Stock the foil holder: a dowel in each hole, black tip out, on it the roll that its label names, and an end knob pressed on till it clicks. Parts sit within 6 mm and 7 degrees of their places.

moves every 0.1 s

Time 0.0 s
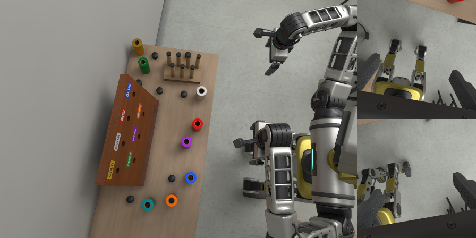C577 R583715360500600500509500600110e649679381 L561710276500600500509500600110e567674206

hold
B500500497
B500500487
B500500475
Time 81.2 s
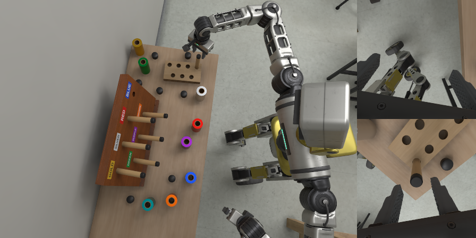C577 R521766394500600500423500563045e590717413 L556765207500600500419500558110e606719156

R500530500
R500530500
R500525500
R500517500
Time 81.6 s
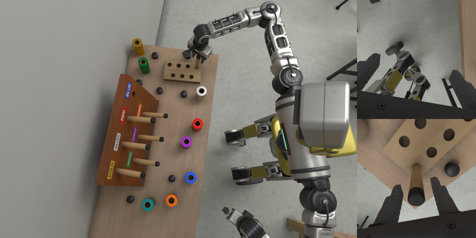C577 R521778394500600500423500563045e590718413 L556765207500600500419500558110e606719156

R500509500
hold
hold
R500500500500500500465
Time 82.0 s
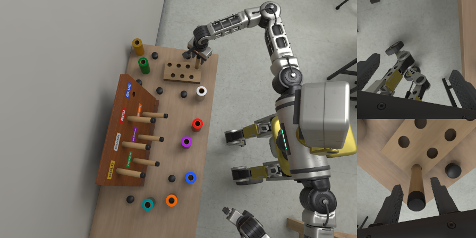C577 R521779394500600500423500563045e590718413 L556765207500600500419500558110e606719156

hold
hold
hold
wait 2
R500494500
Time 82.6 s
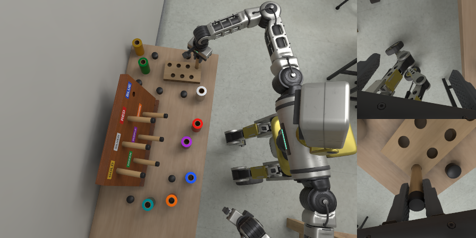C577 R521779394500600500423500563021e590718413 L556765207500600500419500558110e606719156

R500487500
R500476500
R499467499
R498464496501500502500
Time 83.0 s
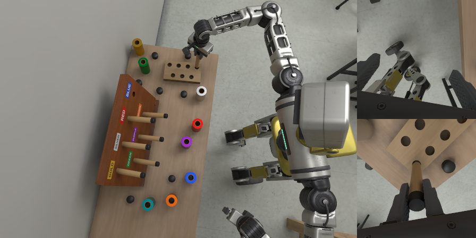C577 R520769393500600500423500563021e590718413 L556765207500600500419500558110e606719156

R495466493502499504500
R490474485503498508500
R485482478504497512500
R482487473505496515500
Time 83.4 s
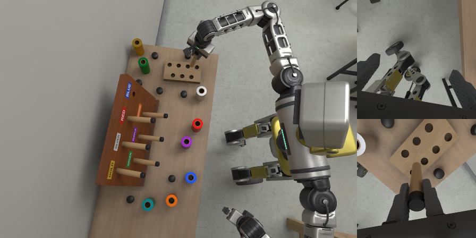C577 R515757386485599505422485560021e588717413 L556765207500600500419500558110e606719156

R480489471505496517500
R480490469506496517500
R480490469506496517500
R480489469505496517500
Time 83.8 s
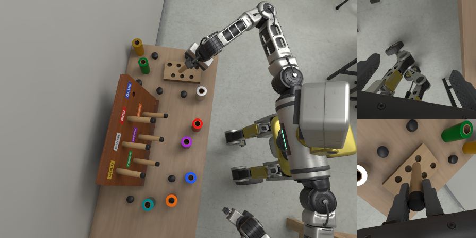C577 R508753374463592511424463554021e584716412 L556765207500600500419500558110e606719156

R480489470505495517500
R480488469506495517500
R480488469506496517500
R481488469505496517500e477498490
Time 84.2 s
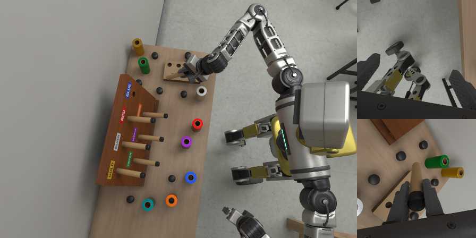C577 R498747359437576516435438544021e575716409 L556765207500600500419500558110e606719156

R481488469505496517500e476497490
R481487469506495517500e473498486
R481488469506495517500
R482488469506496517500
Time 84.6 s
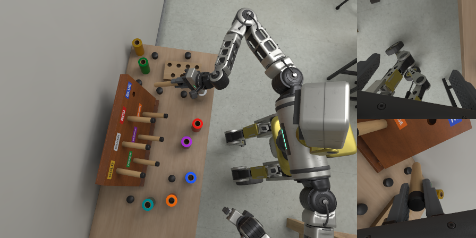C577 R490742345419556516451420534021e563716404 L556765207500600500419500558110e606719156

R482487469506496517500
R483488470505496516500
R485489473504497515500
R489491480504497511500
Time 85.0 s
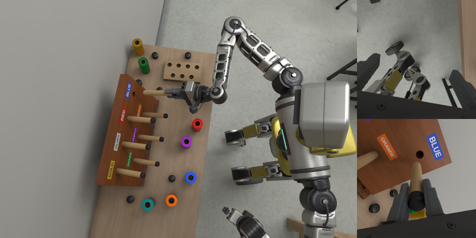C577 R483737332407535515470408526021e552718395 L556765207500600500419500558110e606719156

R493494488503498507500
R497497495
hold
R500500500
hold
R499501501
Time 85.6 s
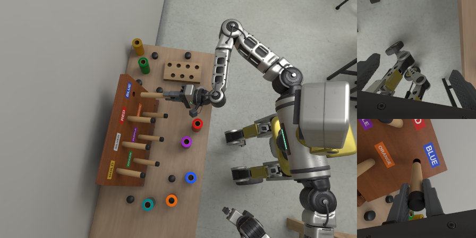C577 R482736330406531515473407524021e549718393 L556765207500600500419500558110e606719156

R490503502
R481506504e498499498
R478508504
R480506503
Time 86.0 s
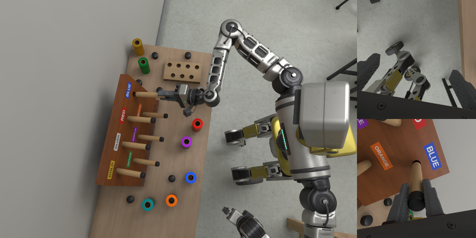C577 R475738332406531515473407524021e549718392 L556765207500600500419500558110e606719156

R484506503
R489504502
R493503502
hold
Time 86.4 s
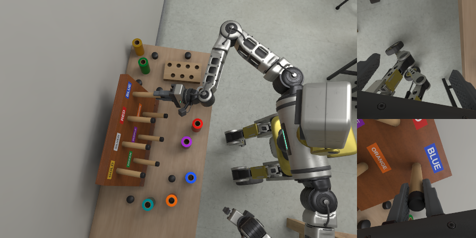C577 R471739332406531515473407524021e548719392 L557765207500600500419500558110e606719156

hold
R494502501
hold
R493503502
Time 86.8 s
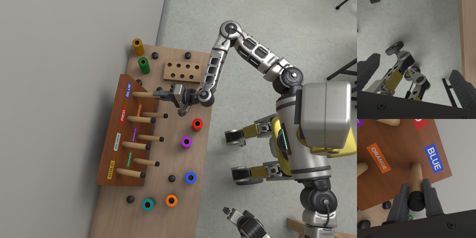C577 R471739332406531515473407524021e548719391 L557765207500600500419500558110e606719156

R488505503
R482507504
R478508504
R478508504
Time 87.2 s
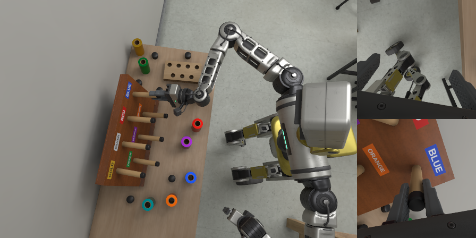C577 R466741333406531515473407524021e547720391 L557765207500600500419500558110e606719156

R484506503
R490504503
R495502502
R500501501
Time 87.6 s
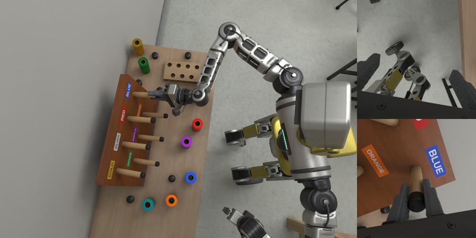C577 R465741333406531514473407524021e547720390 L556765207500600500419500558110e606719156

R501501501
R500501501500500500521
hold
R500500501500500500500
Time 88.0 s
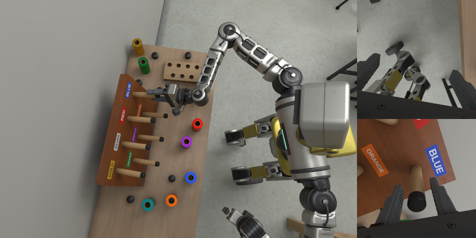C577 R465741333406531514473407524042e547720391 L556765207500600500419500558110e606719156

hold
hold
hold
hold
R507498498 L498501507500500500468
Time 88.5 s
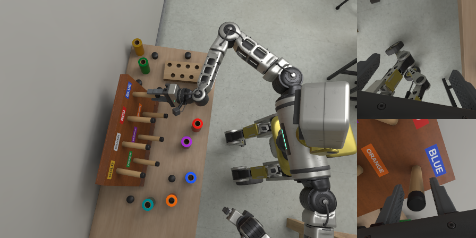C577 R466741333406530514473407524042e547720391 L556765207500600500419500558110e606719156

R516495498 L495502516
R527491499e506494506 L490503528
R535489503e511492512 L486504539
R535491516 L484505546
